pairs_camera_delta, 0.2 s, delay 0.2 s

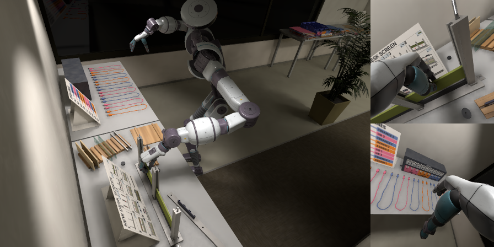R -412 -668 2046, -8 77 63, -100 -3 -9, 119, tips 21 -14 152, 30 130 154, 6 130 155. L -216 253 1288, -17 77 62, 87 -18 46, 2, tips 22 -46 153, 30 -68 155, 6 -69 154. Base. Camera 1150, 8 -77 -63

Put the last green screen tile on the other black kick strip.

R: position x=+0 y=+0 z=+0 thumb thumb_x=+0 thumb_y=+0 thumb_z=+0 index index_x=+0 index_y=+0 index_z=+0 middle middle_x=+0 middle_y=+0 middle_z=+0 | L: position x=-1 y=+16 z=+13 grip=-2 thumb thumb_x=+2 thumb_y=-19 thumb_z=-7 index index_x=-1 index_y=+12 index_z=-5 middle middle_x=+0 middle_y=+6 middle_z=-3 | base forward=+0 left=+0 turn_left=+0.0
